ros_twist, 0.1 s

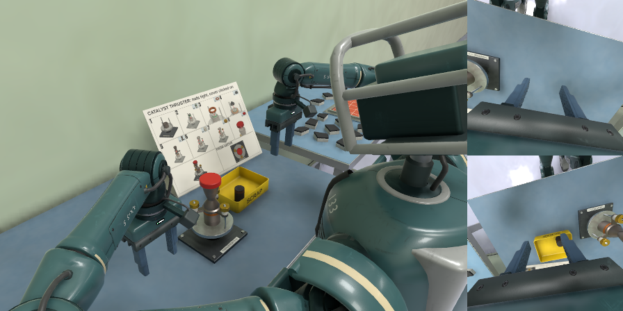R 390 -219 227, 1 0 -100, 0 100 0, 60. L 385 231 167, 0 0 -100, 0 100 0, 60. Base. Camera -29 497 672, 55 -67 -50, -77 -64 0

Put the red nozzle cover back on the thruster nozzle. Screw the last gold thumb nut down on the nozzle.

right_twist: {linear: {x: -0.019, y: -0.051, z: -0.004}, angular: {x: 0.00, y: 0.00, z: 0.00}}
right_gripper: {position: 0.060}
left_twist: {linear: {x: 0.000, y: 0.000, z: 0.000}, angular: {x: 0.00, y: 0.00, z: 0.00}}
left_gripper: {position: 0.060}
cmd_vel: {linear: {x: 0.000, y: 0.000}, angular: {z: 0.00}}
